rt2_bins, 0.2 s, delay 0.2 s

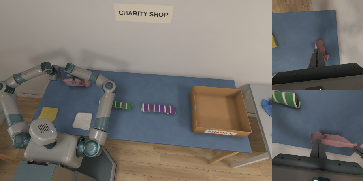R 673 34 1014, 30 0 -96, -5 100 -1, 2. L 673 220 1012, 30 1 -95, 95 -4 30, 2. Base. Camera -158 -568 2245, 53 7 -85, 11 -99 -2

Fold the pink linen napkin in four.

0 115 128 116 128 131 128 248 115 128 116 128 131 127 245 128 128 128
